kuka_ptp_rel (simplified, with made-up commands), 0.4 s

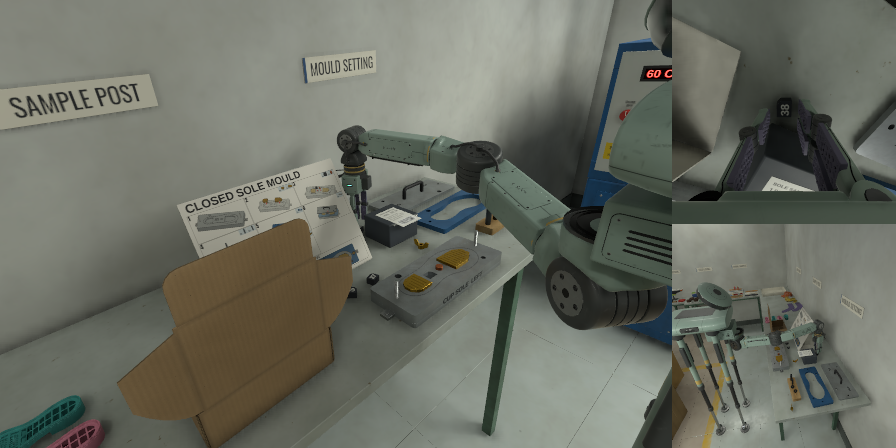R joints 33 105 -97 50 -74 94 -9, 890 -90 55, 0 0 -100, 44 -90 0, 36. Torso joints 560. Base. Camera 116 555 531, 73 -52 -44, -62 -78 -9

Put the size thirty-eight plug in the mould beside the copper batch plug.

PTP_REL {A1 0.83, A2 -1.52, A3 -0.61, A4 1.88, A5 -0.73, A6 -1.95, A7 0.30}
